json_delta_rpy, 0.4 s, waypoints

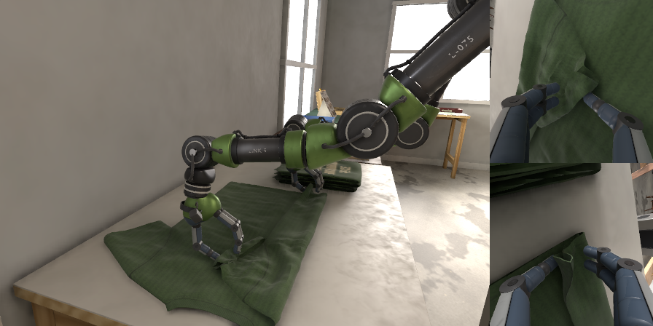R 471 -243 34, -56 0 -83, -79 29 53, 36, tips 0 -27 145, 12 26 146, -12 26 146. L 587 253 36, -55 0 -83, 80 29 -53, 36, tips 0 27 145, 12 -26 147, -12 -26 146. Base. Camera 325 848 431, 34 -90 -27, -94 -35 2

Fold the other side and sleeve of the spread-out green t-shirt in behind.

{"right": {"position": {"x": 9.6, "y": 0.0, "z": 2.8}, "rotation": {"roll": 0.1, "pitch": -8.5, "yaw": 0.0}, "grip": 0.27, "thumb": {"thumb_x": 0.0, "thumb_y": 0.0, "thumb_z": -0.2}, "index": {"index_x": 0.0, "index_y": -0.6, "index_z": -0.1}, "middle": {"middle_x": 0.0, "middle_y": -0.9, "middle_z": 0.1}}, "left": {"position": {"x": 9.6, "y": 0.3, "z": 2.3}, "rotation": {"roll": 0.1, "pitch": -8.0, "yaw": 0.0}, "grip": 0.27, "thumb": {"thumb_x": 0.0, "thumb_y": -0.7, "thumb_z": -0.1}, "index": {"index_x": 0.0, "index_y": 0.4, "index_z": -0.1}, "middle": {"middle_x": 0.0, "middle_y": 0.2, "middle_z": -0.1}}, "base": {"forward": 0.2, "left": 0.2, "turn_left": 0.0}}
